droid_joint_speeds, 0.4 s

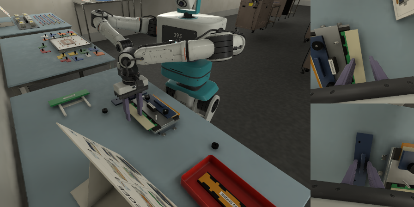R joints 104 37 -107 118 -84 77 -89, 379 -129 874, -1 0 -100, 23 97 0, 32. L joints 105 13 -108 76 108 -80 -43, 514 45 905, 0 0 -100, 97 -22 0, 47. Torso joints 315. Base. Camera 915 506 1404, -62 -52 -59, -65 76 0

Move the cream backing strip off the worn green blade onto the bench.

[0.22, 0.20, -0.03, -0.28, 0.23, 0.14, 0.74, 0.48, 0.08, 0.05, -0.04, 0.15, 0.05, 0.03, 0.07, 0.63, -0.002, 0.000, 0.000, 0.000]
